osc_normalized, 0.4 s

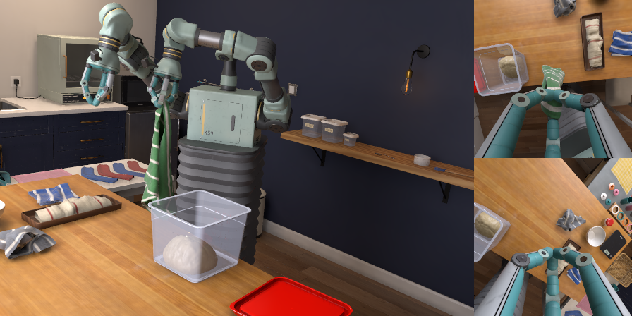R 655 -237 1354, 25 -13 -96, -35 -94 4, 0, tips 0 -8 147, 6 4 146, -7 3 147. L 439 -122 1329, 21 -11 -97, -13 -99 9, 0, tips 0 8 144, 6 0 143, -8 -4 144. Base. Camera 1901 460 1579, -95 -20 -25, -23 97 9

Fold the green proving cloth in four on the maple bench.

[0.000, 0.000, 0.000, 0.000, 0.000, 0.000, 1.00, 0.000, 0.000, 0.000, 0.000, 0.000, 0.000, 0.000, 0.000, 0.000, 0.000, 0.000, 0.000, 0.000, 0.000, 0.000, 1.00, 0.000, 0.000, 0.000, 0.000, 0.000, 0.000, 0.000, 0.000, 0.000, 0.000, 0.000, 0.000]
